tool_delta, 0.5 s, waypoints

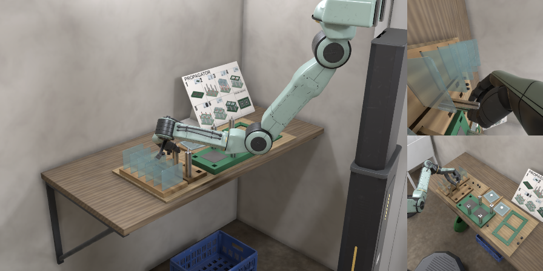R -122 919 1893, 50 71 50, -71 0 70, 15, tips 19 38 149, 31 72 150, 8 73 150, -14 48 75. Base. Camera 1913, 0 41 91, 100 0 0

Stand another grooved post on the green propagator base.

R473500478500500500485t502516495i498490497m499494497r500501494
